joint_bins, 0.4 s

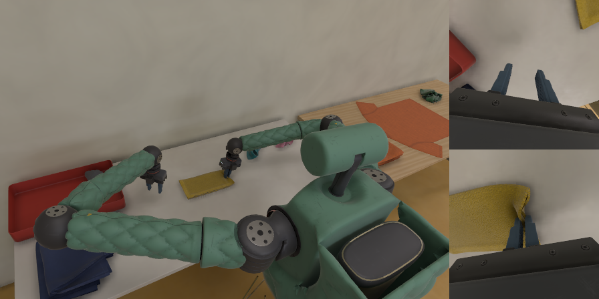R joints 79 36 -100 106 78 -68 73, 710 -55 817, 0 14 -99, -3 -99 -14, 6. L joints 98 64 -112 116 86 -75 7, 677 361 930, 0 0 -100, -70 -71 0, 43. Torso joints 704. Base. Camera -257 600 1990, 64 -41 -65, -48 -88 9

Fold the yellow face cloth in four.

128 127 128 127 128 128 128 13 128 128 128 128 128 128 128 101 128 128 128 128
